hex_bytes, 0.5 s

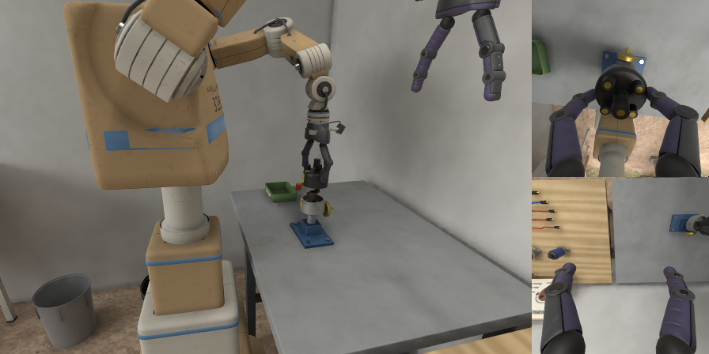R 275 23 465, 0 100 0, -18 0 98, 126, tips 0 -74 146, 0 74 147. L 144 284 816, 0 100 0, 42 0 -91, 66, tips 0 43 146, 0 -40 146. Base. Camera 483, 0 34 94, 100 -1 0

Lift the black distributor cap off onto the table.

7FB80F7FE800800800000800800800800800800BCC3D783B80080080096B800800800800800800800800800
